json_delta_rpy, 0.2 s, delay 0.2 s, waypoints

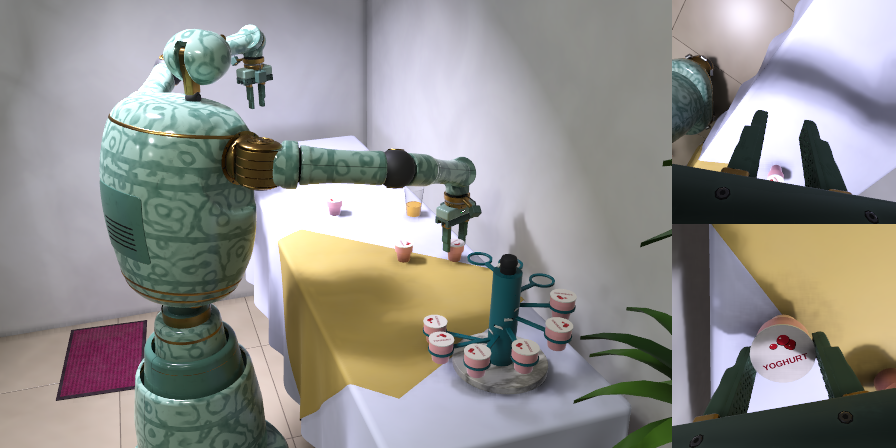R 615 -403 46, 0 0 -100, -99 12 0, 51. L 595 382 306, 0 -1 -100, 100 -9 0, 30. Base. Camera -840 -1381 928, 64 63 -43, 69 -72 -2

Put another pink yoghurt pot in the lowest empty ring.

{"right": {"position": {"x": -4.4, "y": -12.9, "z": 45.4}, "rotation": {"roll": -0.2, "pitch": 0.5, "yaw": 0.0}, "grip": 0.44}, "left": {"position": {"x": 0.1, "y": 0.0, "z": -0.3}, "rotation": {"roll": 0.2, "pitch": 0.0, "yaw": 0.1}}}
